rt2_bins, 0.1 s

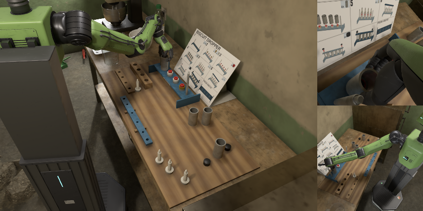R 494 -544 156, 13 10 -99, -69 -71 -16, 43, tips 14 18 124, 24 76 126, 6 76 125, -10 43 56. Base. Camera -852 -383 969, 74 -7 -66, -9 -100 0

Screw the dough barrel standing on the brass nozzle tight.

0 128 128 128 128 129 137 130 128 126 128 128 129 128 128 130 128 128 128 128 128 128 128
